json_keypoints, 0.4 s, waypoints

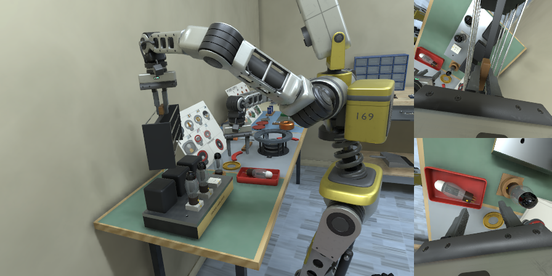R 393 34 124, 1 -2 -100, 76 65 0, 65. L 481 351 373, 0 1 -100, 81 59 0, 14. Base. Camera -163 972 556, 58 -76 -31, -81 -58 -9
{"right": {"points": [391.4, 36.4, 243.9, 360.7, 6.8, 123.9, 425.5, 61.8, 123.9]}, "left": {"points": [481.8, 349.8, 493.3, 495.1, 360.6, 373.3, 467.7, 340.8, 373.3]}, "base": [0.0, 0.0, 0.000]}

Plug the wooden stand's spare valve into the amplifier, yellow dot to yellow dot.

{"right": {"points": [469.5, 7.8, 264.3, 414.7, 31.9, 152.0, 493.8, 62.7, 152.1]}, "left": {"points": [481.5, 349.6, 494.5, 489.2, 356.3, 374.6, 473.0, 344.6, 374.5]}, "base": [-0.2, 0.0, 0.000]}
